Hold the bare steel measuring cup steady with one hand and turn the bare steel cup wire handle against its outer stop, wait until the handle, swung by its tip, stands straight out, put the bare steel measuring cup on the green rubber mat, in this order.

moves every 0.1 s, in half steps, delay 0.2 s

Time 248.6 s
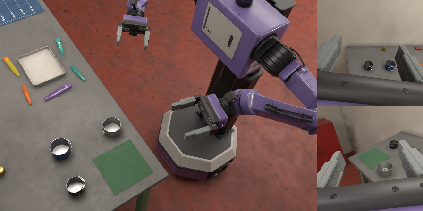C556 R497734473495507400400493505094e513721610 L533706374406507467467503594094e667721391

hold
L492512506503498496500
L481532516506496490500
L465560532511490483500
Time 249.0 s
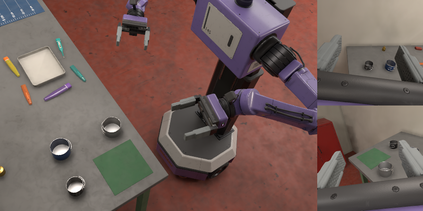C556 R497734473495507400400493505094e513721610 L533706374406507467467503594094e667721390

L451584545515486477500
L443600554518484473500
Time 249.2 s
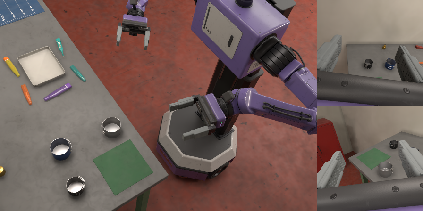C556 R497734473495507400400493505094e513721610 L531710376407511466466502594094e665718389

L437608557520484469500
L438612559520482469500
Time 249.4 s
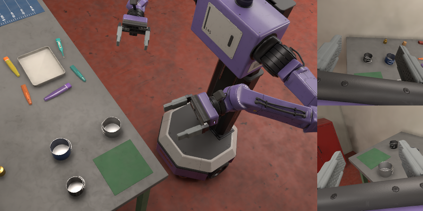C556 R497734473495507400400493505094e513721610 L525720381410522462461499592094e659713387

L436614560521482467460
L438614563521482467460
